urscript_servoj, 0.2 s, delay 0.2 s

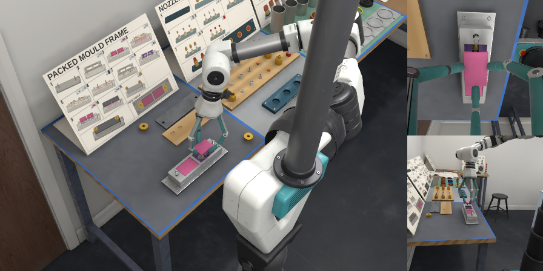R joints 66 64 -90 107 -98 65 70, 412 -216 885, -1 20 -98, -88 47 11, 42, tips 0 -26 199, 24 15 199, -23 15 200. Torso joints 469. Base. Camera -283 517 2182, 43 -46 -78, -73 -69 1
servoj([1.1468, 1.1241, -1.5650, 1.8677, -1.7066, 1.1353, 1.2266])
rq_move(193)
set_thumb([0.000, -0.026, 0.199])
set_index([0.024, 0.015, 0.199])
set_middle([-0.023, 0.015, 0.200])
set_torso([0.469])
set_base([0.000, 0.000, 0.0000])

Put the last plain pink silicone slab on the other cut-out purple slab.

servoj([1.1173, 1.1105, -1.5719, 1.8499, -1.7258, 1.0999, 1.2434])
rq_move(215)
set_thumb([0.000, -0.021, 0.198])
set_index([0.015, 0.009, 0.197])
set_middle([-0.016, 0.011, 0.198])
set_base([0.000, 0.000, -0.0001])
